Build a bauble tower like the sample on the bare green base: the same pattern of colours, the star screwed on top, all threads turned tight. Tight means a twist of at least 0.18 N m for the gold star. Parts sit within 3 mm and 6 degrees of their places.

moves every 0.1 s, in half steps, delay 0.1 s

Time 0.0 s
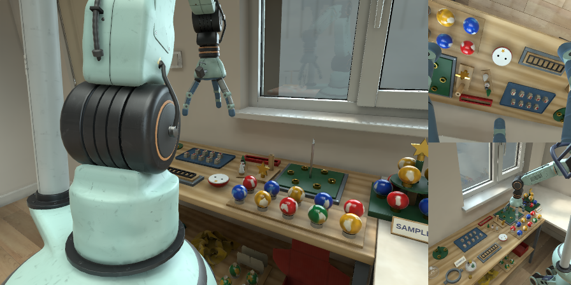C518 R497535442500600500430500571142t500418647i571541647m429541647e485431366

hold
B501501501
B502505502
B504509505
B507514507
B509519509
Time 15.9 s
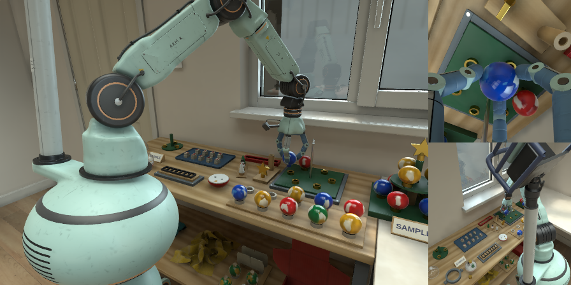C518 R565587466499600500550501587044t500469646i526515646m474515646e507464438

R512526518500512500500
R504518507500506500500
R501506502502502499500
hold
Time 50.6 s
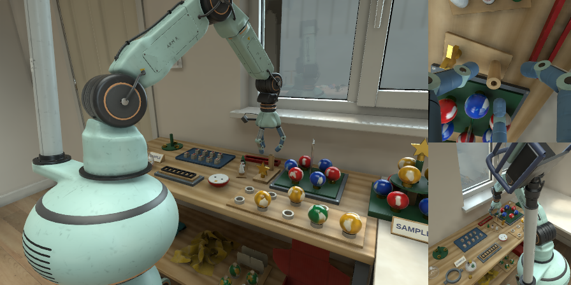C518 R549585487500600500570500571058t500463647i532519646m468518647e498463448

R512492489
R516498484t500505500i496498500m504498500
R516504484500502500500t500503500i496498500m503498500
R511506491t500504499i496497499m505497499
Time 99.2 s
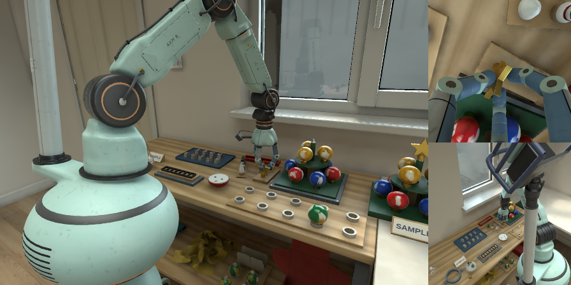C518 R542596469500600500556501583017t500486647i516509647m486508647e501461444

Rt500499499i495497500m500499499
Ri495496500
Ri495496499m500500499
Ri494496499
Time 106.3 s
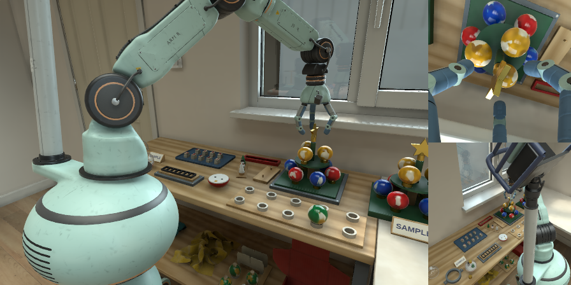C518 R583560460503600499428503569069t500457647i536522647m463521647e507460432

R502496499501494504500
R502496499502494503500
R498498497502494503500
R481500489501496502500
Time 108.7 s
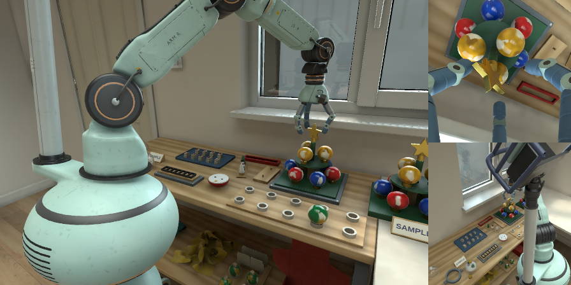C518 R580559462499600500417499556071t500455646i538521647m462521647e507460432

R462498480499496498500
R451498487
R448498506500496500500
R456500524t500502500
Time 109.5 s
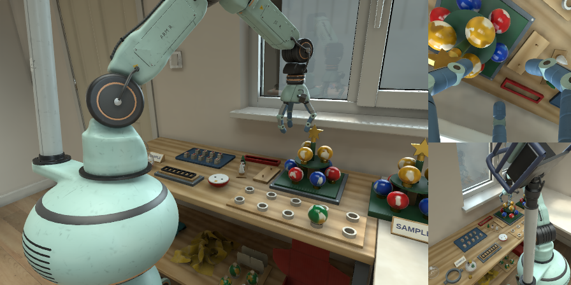C518 R567559468500600500414500552071t500456647i538521647m462521647e499453433

R539502529500496500500
R547500512500496500500
R549500494500496500500t500499500
R543500474500496500500
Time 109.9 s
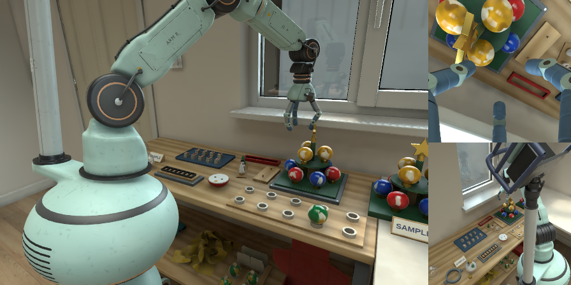C518 R575559472499600500413500549069t500459646i538521647m462521647e504460437

R534502461500496500500t500497500
R514500452502496499500
R496500450502496499500t500496501
R476500456499496498500
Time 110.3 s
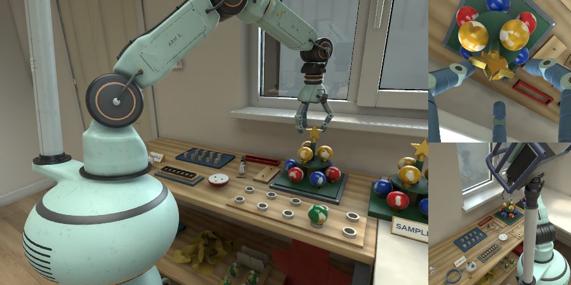C518 R580559464499600500411499546070t500458646i538521647m462521647e508462433

R462500465497496499500
R453500483500496500500t500499500
R451500502500496500500
R456500520498496501500t500501499
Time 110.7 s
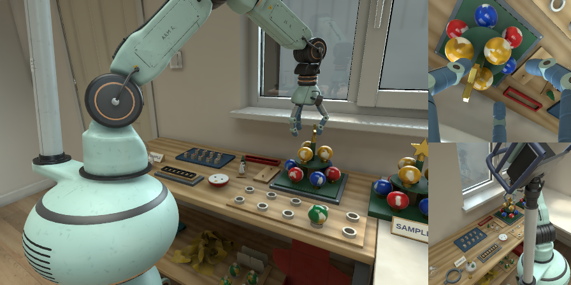C518 R572559458500600500410500543073t500454647i538521647m462521647e502454430

R466500535t500503499
R482500546500496500500
R501500548t500504500
R520500544501496502500
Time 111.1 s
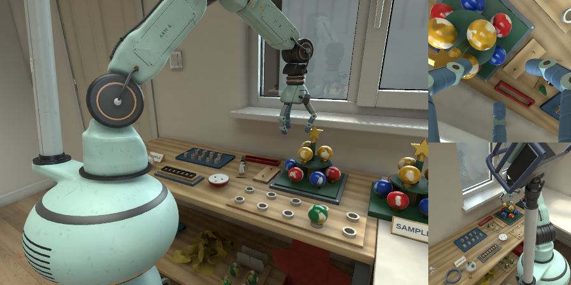C518 R566559466500600500409500541072t500455646i538521647m462521647e498452433

R535500534501496502500t500503500
R544502516500496500500
R548502497500496500500
R545500477502496499500t500498500
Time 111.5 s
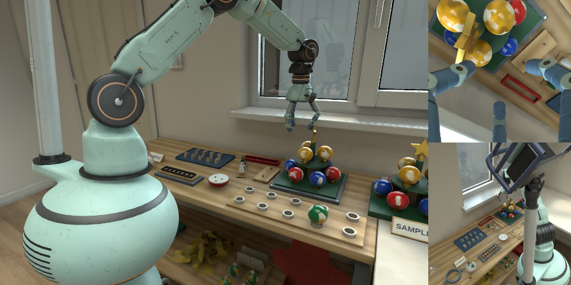C518 R574559471499600499408500538069t500459646i538521647m462521647e503459436

R536500464502496499500t500497500
R518500454500496500500t500496500
R500500450500496500500
R481500453499496498500t500497500
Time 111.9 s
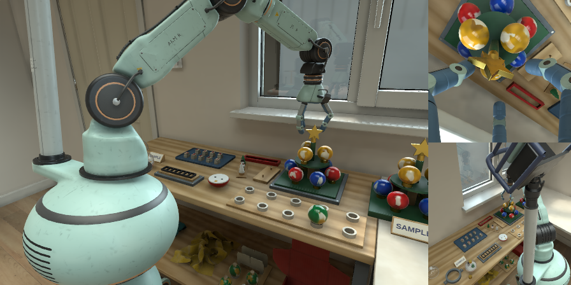C518 R580559463499600500406499535070t500458646i538521647m462521647e507461433

R464500461499496498500
R454500478500496500500
R452500496500496500500t500500501
R453500517500496500500
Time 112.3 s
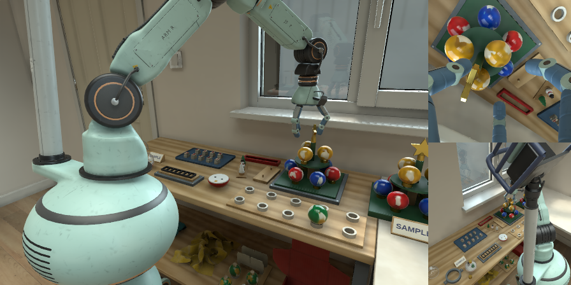C518 R572560456500600500405500532072t500454646i538521647m462521647e502454429

R462500533498496501500
R478500543t500503500
R497500550501496502500t500504500
R517500547501496502500t500504499
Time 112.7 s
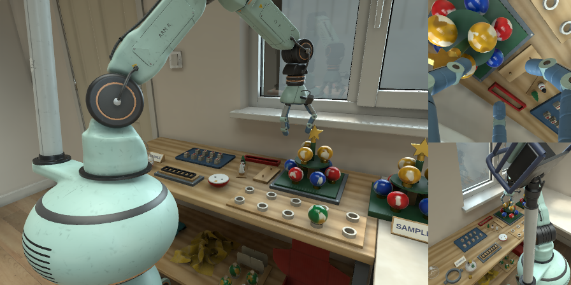C518 R566559464500600500405500530072t500454647i538521647m462521647e498451432

R532500537500496500500t500503499
R544500519500496500500
R549500501500496500500
R547502483502496499500t500498500
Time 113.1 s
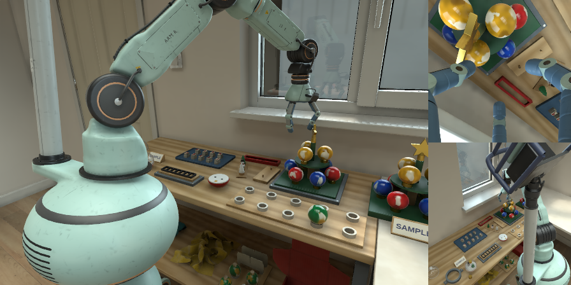C518 R573559470499600499404500527069t500459646i538521647m462521647e502457435

R538502467502496499500
R522500454500496500500t500497501
R508500451500496500500t500497501
R501500468t500497501
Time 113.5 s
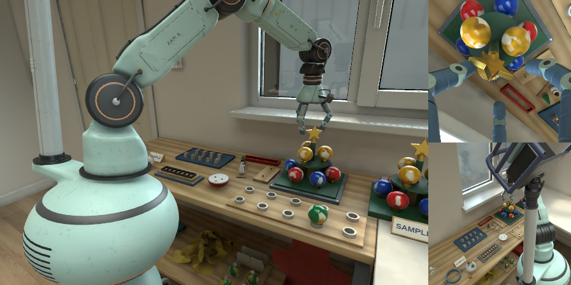C518 R580560463499600500403499524070t500458646i538521647m462521647e507461433

Rt500498500
hold
hold
R505500504499504498500t500506500i495497500m505497500
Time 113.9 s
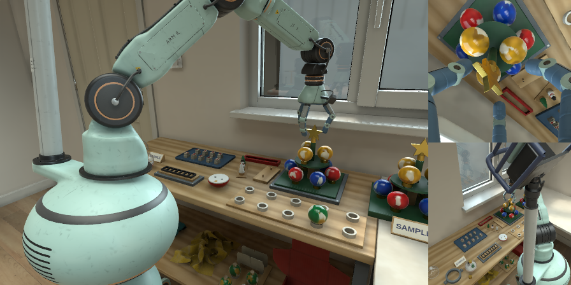C518 R580560460500600500403500523071t500455647i538521647m462521647e507459431

R507500507499508498500t500512500i489494500m511494500
R507500510500506500500t500512500
R507500510500504500500t500513500i489494500m511494500
R507500507500506500500t500503499i496498499m504498499
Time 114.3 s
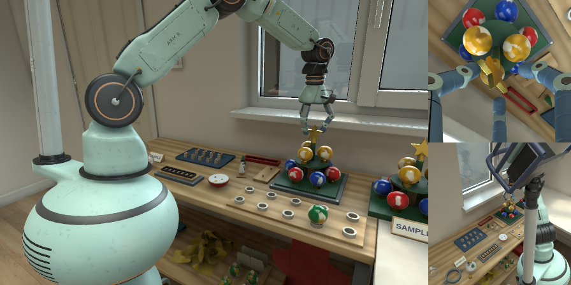C518 R581560462500600500404500527050t500467647i529516647m471516647e507460432

R506500506t500507498i492495497m508495497
R504500507500504500500t500502499i498499499m502499499
R503500505500504500500t500506499i493496498m507496498
R504500502500504500500t500501501i500500501m500500501
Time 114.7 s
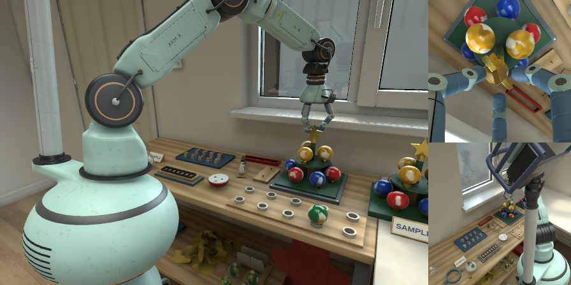C518 R582559463500600500405500531036t500473645i522513645m478513645e508462433

R503500501500506500500t500501500i498499500m502499500
R501502502500508500500t500498501i503502502m497502502
R501502502500510500500t500503499i497498499m503498499
R503500501500522500500t500499501i502501501m498501501
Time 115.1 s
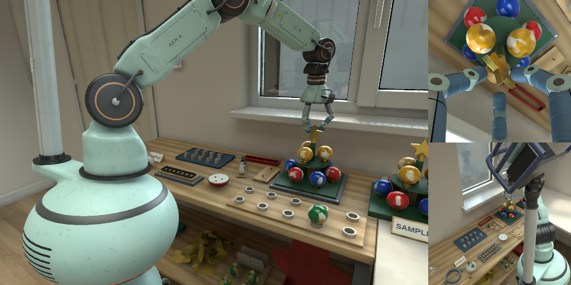C518 R583560463500600500407500536034t500474646i521512646m479512646e509463433

R504500499500538500500t500503499i496498499m504498499
R506500498500554500500t500499501i502501501m498501501
R509500499500566500500
R509500499500574500500
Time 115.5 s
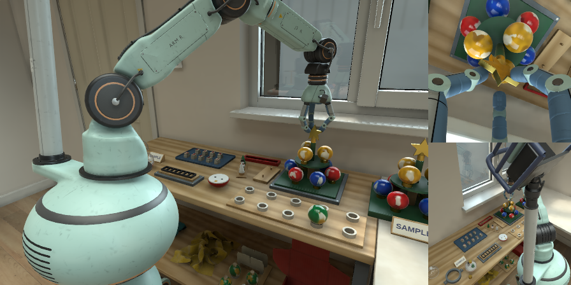C518 R584560463500600499424500565033t500475646i522512646m480512646e509463433

R508500497500576500500i500502500
R508500494500574500500
R507500496500570500500i499502500
R506500494500576500500
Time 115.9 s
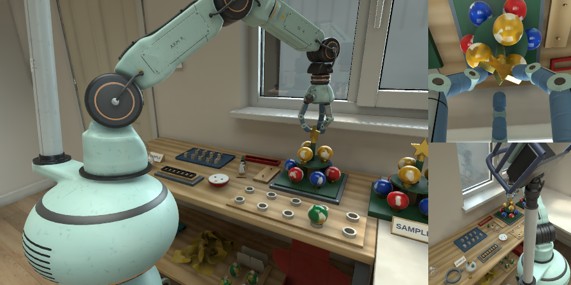C518 R586560462500600499470501595036t500475647i524513647m478512646e511465433

R504500492500584500500t500499500i497501500
R503500491500586500500i497501500
R503500491500584500500
R501500490500586500500i497501500
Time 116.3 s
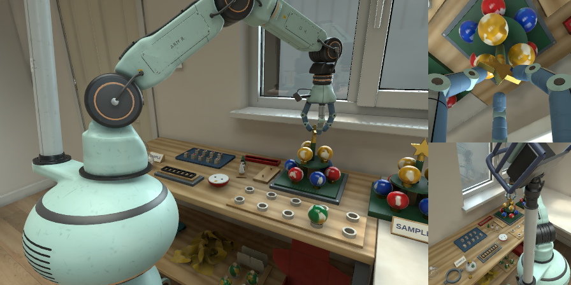C518 R586560461499600499531501595036t500474647i523513647m478512646e511465432

R501500490500586500500
R498500489500586500500
R496500491500586500500
R494500492500586500500i496501499
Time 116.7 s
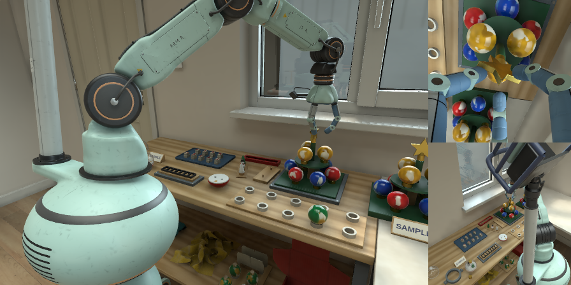C518 R586560458499600500583501556036t500474647i524513647m478512646e511464431

R493500493500584500500
R494500494500576500500
R495500496500564500500
R493500497500558500500t500501500i495501498
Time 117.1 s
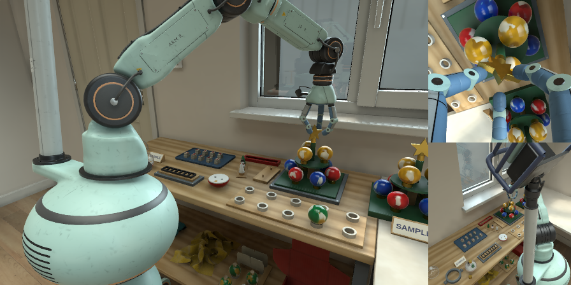C518 R585560457499600500600501500036t500474646i524513647m478512646e510463430

R494500499500554500500
R494500499500552500500i494501498
R496500501500548500500i493500498
R496500501500544500500t500499500i492500498
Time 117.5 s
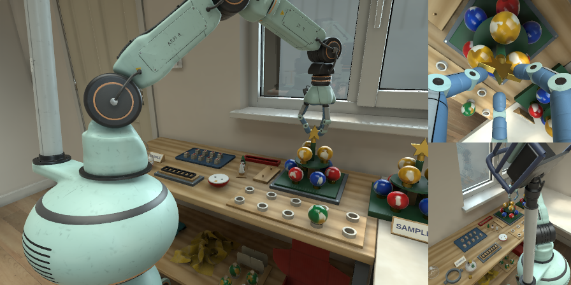C518 R583560457499600500592501461036t500475646i525513647m478512646e509461430

R496500501500540500500i491500498
R498500501500526500500
R499500503500514500500t500499501i490500498
R499500503500510500500i489500498
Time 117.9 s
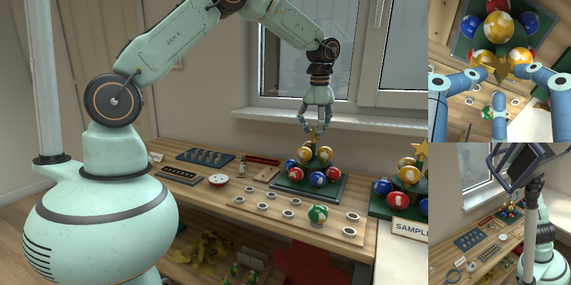C518 R583560457499600500580501441037t500475646i526513647m478512646e509461430

R501500502500510500500t500498501
R501500502500510500500i487500497
R500500500500496500500
Ri486500496
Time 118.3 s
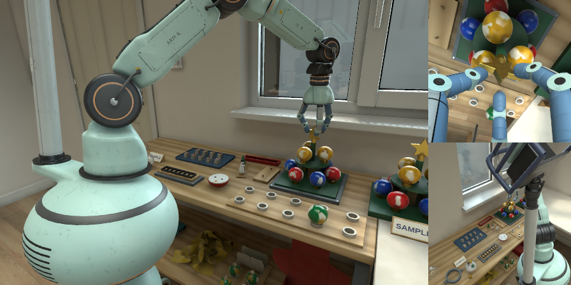C518 R582559457499600500577501437037t500475647i526513648m478512646e508460430

Rt500497500
Ri487500496
hold
R501500502500494500500t500485500i497506497m490506500
R503502501500480500500t500474499i506512497m483510500
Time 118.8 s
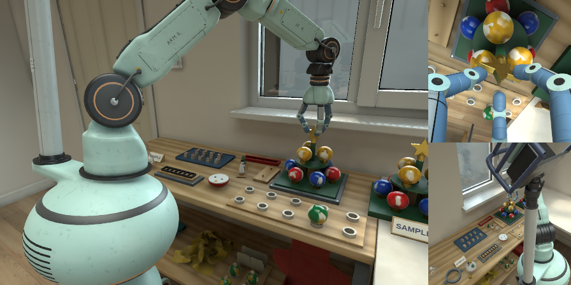C518 R583560457499600500580501440036t500474646i524513647m478513646e508460430

R504500499500472500500t500471499i510513497
R504498499499470498500t500477499i512511499
R503492501499476498500t500498500i511503501
R501480502500482500500t500507501i507498502
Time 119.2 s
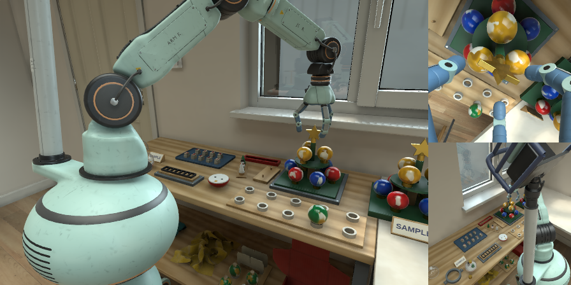C518 R583559457500600500591500458078t500445645i533526644m462522646e509461430

R501466502500488500500t500510501
R502454499500492500500
R498440497
R492426496
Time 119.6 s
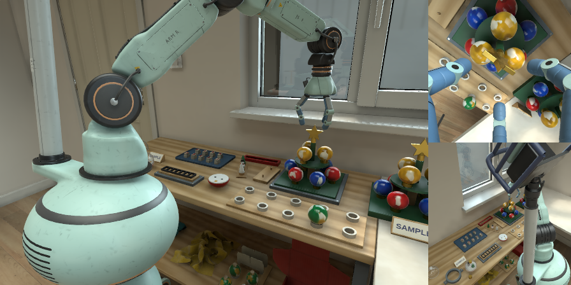C518 R584551457500600500594500466074t500454646i538523646m461522646e507459429

R476428489
R456436481
R436450473
R422464466
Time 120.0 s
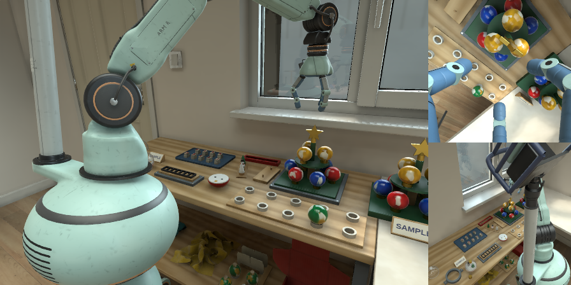C518 R577536454500600500594500466074t500454646i538523646m461522646e499450426

R419478465
R428488468
R446494476
R463498484
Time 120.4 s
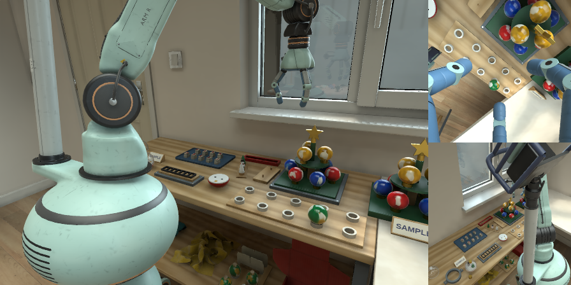C518 R560532446501600500594499466074t500454646i538523646m461522646e484438421

R480500492
R492500496
hold
R500500500
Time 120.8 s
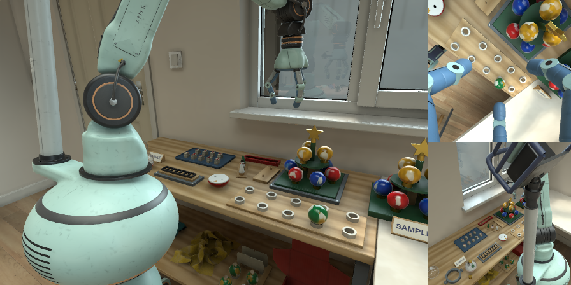C518 R556531444500600500594500466074t500454646i538523646m461522646e480435419

hold
hold
hold
hold
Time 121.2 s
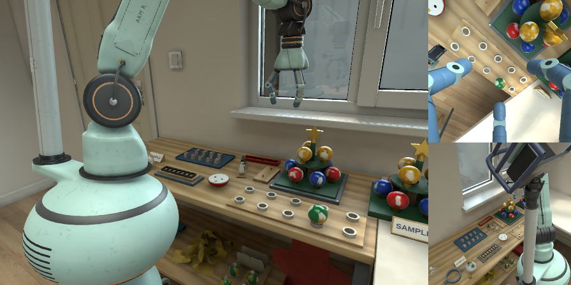C518 R556531444500600500594500466074t500454646i538523646m461522646e480435419

hold
hold
hold
hold
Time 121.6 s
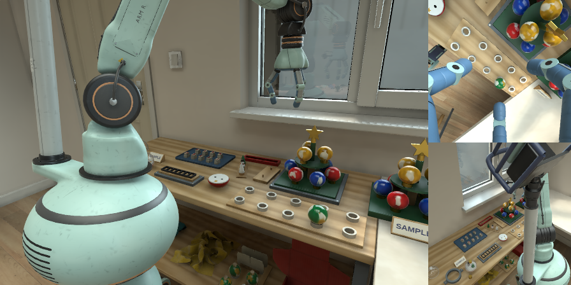C518 R556531444500600500594500466074t500454646i538523646m461522646e480435419

done
